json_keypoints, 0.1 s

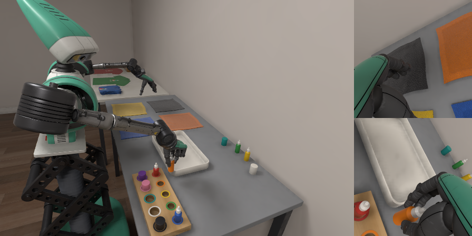R 384 -349 935, -1 0 -100, 80 60 -1, 17, tips 15 28 124, 24 60 125, 6 61 125, -10 43 56, -22 42 51. L 498 325 1014, 1 -1 -100, -97 -26 0, 96, tips 15 12 123, 21 -106 124, 4 -106 125, -13 -107 122, -28 -104 102. Base. Camera 102 -945 1446, 40 81 -43, 90 -42 5
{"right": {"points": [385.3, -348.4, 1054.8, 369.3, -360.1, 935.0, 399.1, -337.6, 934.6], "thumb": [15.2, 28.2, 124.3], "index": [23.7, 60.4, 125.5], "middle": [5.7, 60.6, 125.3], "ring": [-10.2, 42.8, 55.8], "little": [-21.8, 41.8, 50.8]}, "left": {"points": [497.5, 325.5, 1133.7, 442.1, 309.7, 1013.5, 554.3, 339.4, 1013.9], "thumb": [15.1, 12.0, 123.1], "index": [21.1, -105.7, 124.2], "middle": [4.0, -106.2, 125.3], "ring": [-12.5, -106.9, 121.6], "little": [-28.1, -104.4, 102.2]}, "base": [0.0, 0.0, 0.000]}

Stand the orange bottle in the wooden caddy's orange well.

{"right": {"points": [354.5, -361.4, 1042.8, 344.1, -368.0, 922.9, 361.7, -354.4, 922.7], "thumb": [16.7, 42.2, 120.4], "index": [22.1, 53.0, 123.3], "middle": [6.3, 54.3, 122.8], "ring": [-10.3, 42.9, 55.6], "little": [-21.0, 41.0, 51.6]}, "left": {"points": [498.0, 324.9, 1134.2, 442.7, 309.2, 1014.0, 554.8, 338.9, 1014.5]}, "base": [0.0, -0.1, 0.000]}
